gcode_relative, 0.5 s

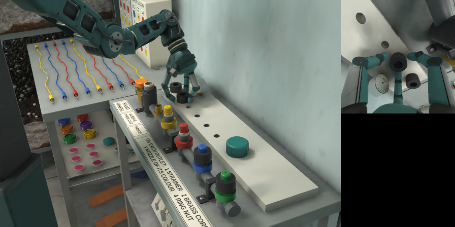R 528 -216 902, 0 0 -100, 47 88 0, 51, tips 0 -34 153, 29 17 152, -29 17 153. Base. Camera -560 -566 1468, 82 30 -48, 32 -95 -5

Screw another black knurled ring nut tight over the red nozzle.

G91 G1 X0.0 Y0.0 Z0.0 A0.0 B0.0 C0.0 S21.9
M100 (thumb) 0.0 11.7 -2.5
M100 (index) -12.2 -6.9 -3.4
M100 (middle) 12.1 -7.2 -4.0
